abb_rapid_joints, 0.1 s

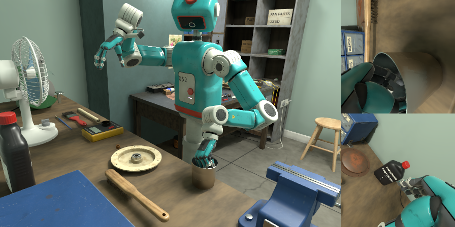R joints 94 4 -48 76 42 -111 49, 415 3 1188, 0 0 -100, 100 0 0, 63, tips 10 -8 81, 14 69 82, 3 70 83, -8 70 80, -19 69 68. L joints -8 45 3 121 23 -80 -3, 283 293 908, -11 43 -89, -96 20 21, 9, tips 10 -17 82, 10 -44 83, 4 -28 47, -6 -26 43, -14 -27 38. Torso joints 429. Camera 777 648 1288, -65 -69 -33, -73 68 2
T_ROB_R: MoveAbsJ [93.8,3.6,-48.2,76.0,41.8,-110.6,49.0], vmax, fine, tool0;
T_ROB_R: g_MoveTo 63.4;
T_ROB_R: Set_thumb [9.8,-7.6,81.3];
T_ROB_R: Set_index [13.9,69.4,82.1];
T_ROB_R: Set_middle [2.6,69.8,82.7];
T_ROB_R: Set_ring [-8.3,70.1,80.3];
T_ROB_R: Set_little [-18.6,68.6,67.6];
T_ROB_L: MoveAbsJ [-8.0,44.7,3.2,121.3,23.3,-79.5,-3.0], vmax, fine, tool0;
T_ROB_L: g_MoveTo 9.1;
T_ROB_L: Set_thumb [10.1,-17.2,82.4];
T_ROB_L: Set_index [10.2,-44.4,82.7];
T_ROB_L: Set_middle [4.0,-27.9,47.3];
T_ROB_L: Set_ring [-6.3,-26.4,42.8];
T_ROB_L: Set_little [-14.1,-26.7,37.6];
Set_torso [429.1];

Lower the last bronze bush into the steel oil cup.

T_ROB_L: MoveAbsJ [-7.7,45.1,3.5,122.0,23.8,-80.5,-2.9], vmax, fine, tool0;
T_ROB_L: Set_thumb [10.4,-17.1,82.4];
T_ROB_L: Set_index [10.2,-44.6,82.6];
T_ROB_L: Set_middle [4.0,-27.9,47.5];
T_ROB_L: Set_ring [-6.3,-27.0,42.8];
T_ROB_L: Set_little [-14.1,-26.7,38.4];
